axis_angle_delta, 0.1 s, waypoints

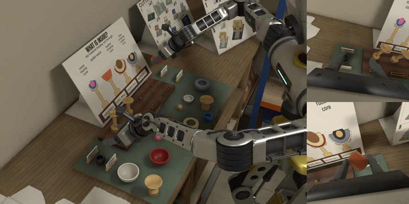R 459 -472 121, 53 -37 -76, -58 -82 0, 56. L 650 -5 125, 64 -43 -64, -56 -83 0, 73. Base. Camera 576 841 992, -6 -76 -65, -100 7 0

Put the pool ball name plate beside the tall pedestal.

right position: 1.9 5.0 1.0; rotation: 0.40 0.16 -0.90 0.6; gripper: 5.0
left position: 0.9 3.3 -2.7; rotation: 0.04 0.08 -1.00 3.2
base: 0.0 0.0 0.0
